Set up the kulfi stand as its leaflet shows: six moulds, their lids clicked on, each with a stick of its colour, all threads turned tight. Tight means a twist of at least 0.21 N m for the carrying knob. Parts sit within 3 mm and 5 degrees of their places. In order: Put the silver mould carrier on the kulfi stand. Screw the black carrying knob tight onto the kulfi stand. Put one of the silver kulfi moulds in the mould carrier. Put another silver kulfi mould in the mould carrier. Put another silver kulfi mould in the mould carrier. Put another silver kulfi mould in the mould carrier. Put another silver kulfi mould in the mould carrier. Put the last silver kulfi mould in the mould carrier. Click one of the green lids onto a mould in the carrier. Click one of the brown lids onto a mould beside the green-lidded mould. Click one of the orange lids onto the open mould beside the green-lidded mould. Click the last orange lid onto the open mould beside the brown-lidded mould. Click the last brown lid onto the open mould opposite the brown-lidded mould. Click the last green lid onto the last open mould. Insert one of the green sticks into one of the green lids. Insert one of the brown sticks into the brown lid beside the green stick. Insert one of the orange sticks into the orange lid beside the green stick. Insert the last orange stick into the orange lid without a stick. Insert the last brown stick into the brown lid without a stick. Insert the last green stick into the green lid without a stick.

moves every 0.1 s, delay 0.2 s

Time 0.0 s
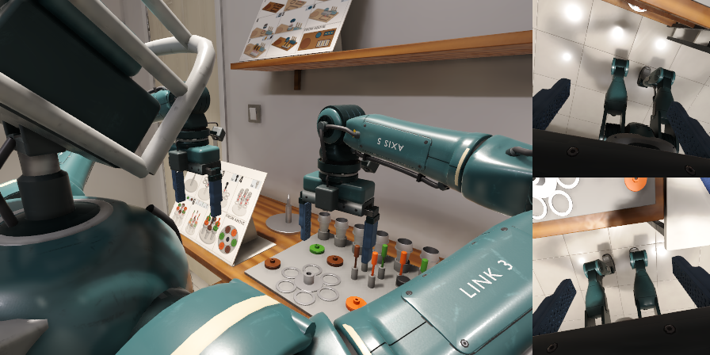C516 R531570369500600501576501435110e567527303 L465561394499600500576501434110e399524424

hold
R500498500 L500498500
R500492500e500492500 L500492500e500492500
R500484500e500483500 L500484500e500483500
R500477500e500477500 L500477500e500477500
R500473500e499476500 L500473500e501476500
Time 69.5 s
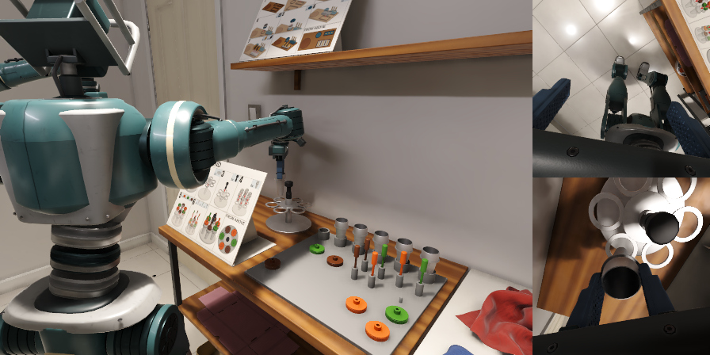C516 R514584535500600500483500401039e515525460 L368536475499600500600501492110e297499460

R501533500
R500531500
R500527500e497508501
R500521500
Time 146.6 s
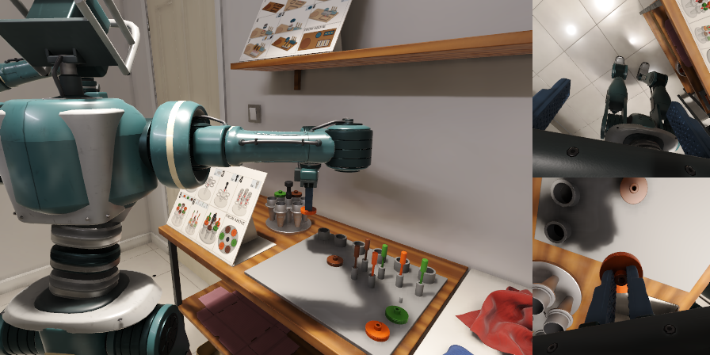C516 R531589466500600500481500402014e540528389 L368536475499600500600501492110e297499460

R476497549500497500500
R475497549500497500500e492503552
R475497548501497499500e488499550
R475498548501497499500e484500548
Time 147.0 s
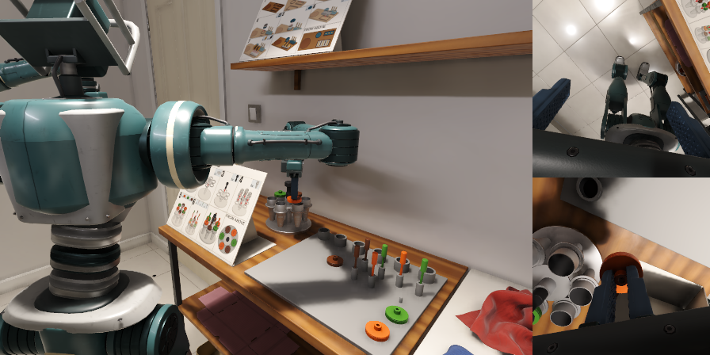C516 R522588487499600499486499401014e540531412 L368536475499600500600501492110e297499460

R474500547501497500500
R474503546500497500500
R475505543500497500500
R481508533501497500500
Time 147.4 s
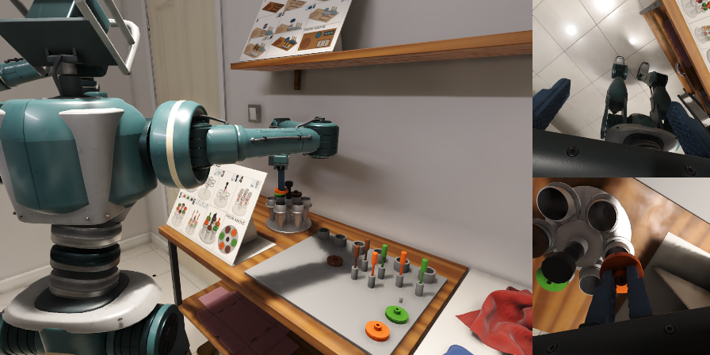C516 R512587508500600500490500400014e534532434 L368536475499600500600501492110e297499460

R488510521
R495508509
R498503503
R500500500500500500500
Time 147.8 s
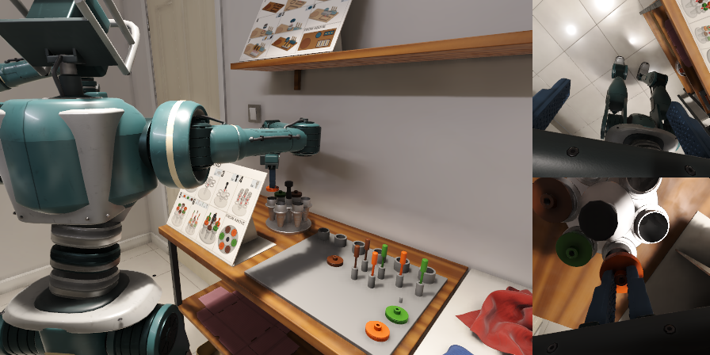C516 R505590521500600500493500400014e526533448 L368536475499600500600501492110e297499460

hold
R501502500
R501509501
R501517501
R500518501
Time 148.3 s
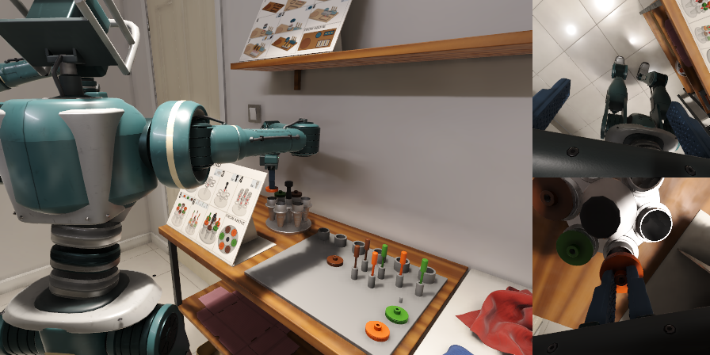C516 R505591521500600500493500400014e525534449 L368536475499600500600501492110e297499460

R500514500501500500500
R500511500
R500509500
R499509500
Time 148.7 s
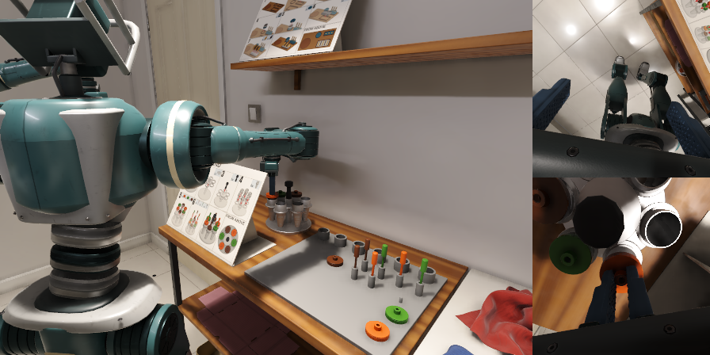C516 R505597521500600500493500400014e525536449 L368536475499600500600501492110e297499460

R500510500
R500511500
R500515500
R500516500
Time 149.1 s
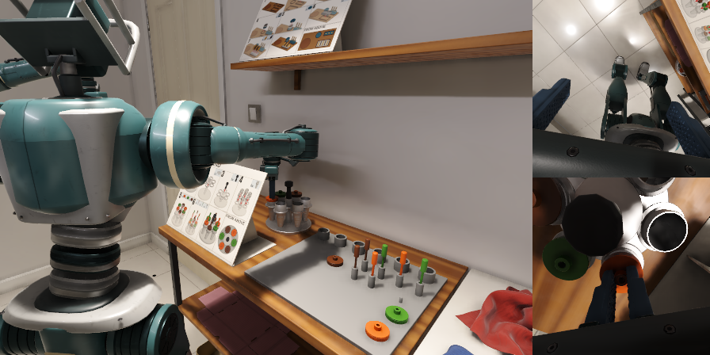C516 R505600521500600501493501400014e525538449 L368536474499600500600501492110e297499460

R500513500
R500507500
R500499500
R500492500
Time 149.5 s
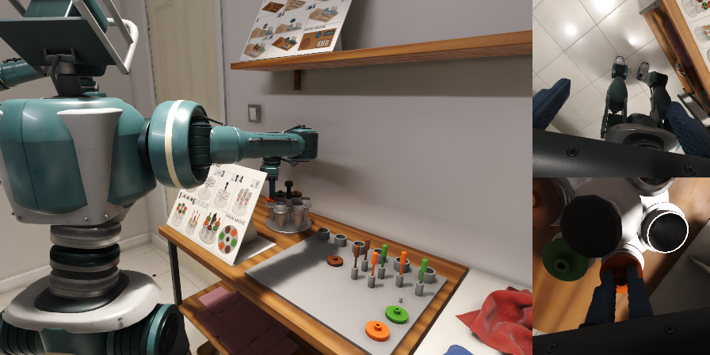C516 R505601521500600501493501400014e524538449 L368536474499600500600501492110e297499460

R500488500
R500490500
R500496500
hold
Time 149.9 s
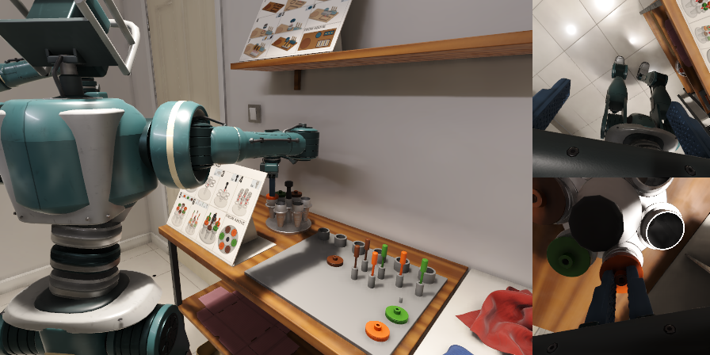C516 R505598521500600501493501400014e525537449 L368536475499600500600501492110e297499460

hold
R499503499
R499507498
R500509498
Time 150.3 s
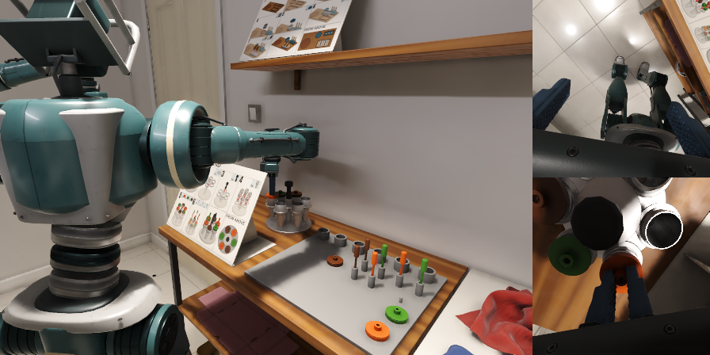C516 R505597521500600501493501400014e525537449 L368536475499600500600501492110e297499460

R501507499
R501504500
R500502500500500500513
hold
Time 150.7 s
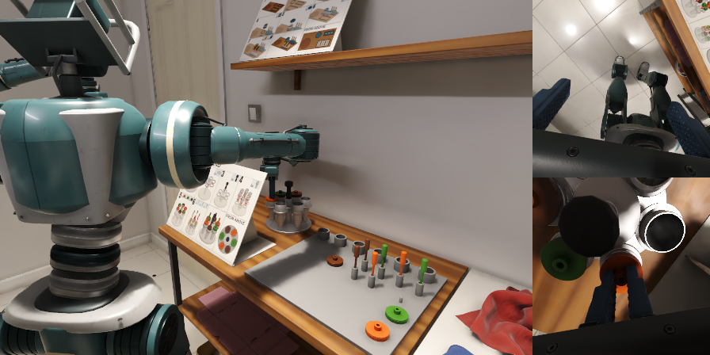C516 R505601521500600501493501400014e525538448 L368536475499600500600501492110e297499460

hold
hold
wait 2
R501486499
R503473496500500500503
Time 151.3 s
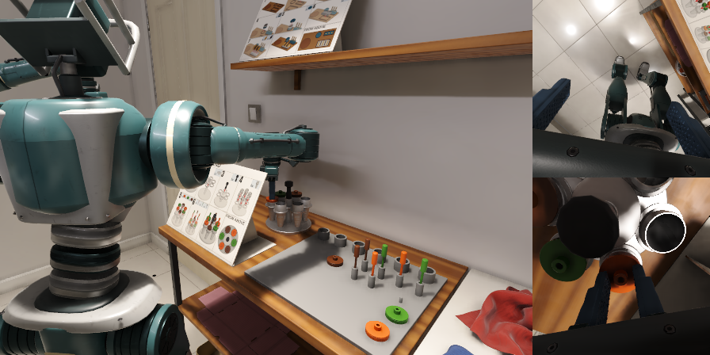C516 R505601521500600501493501400027e525538449 L368536475499600500600501492110e297499460

R509467486
R516471473
R523478462
R527486455
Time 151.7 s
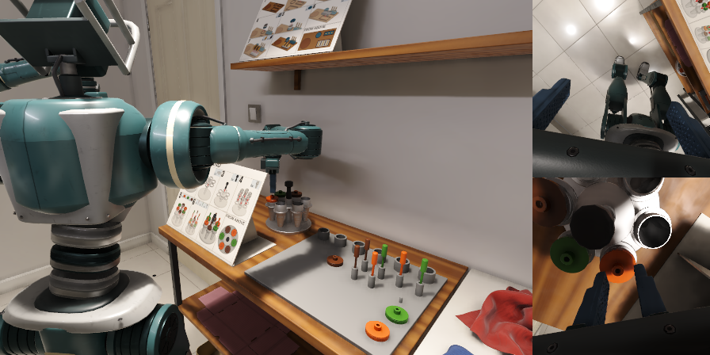C516 R507592518500600501493501400030e527535446 L368536475499600500600501492110e297499460

R529495451
R529500450
R528503450
R528505449
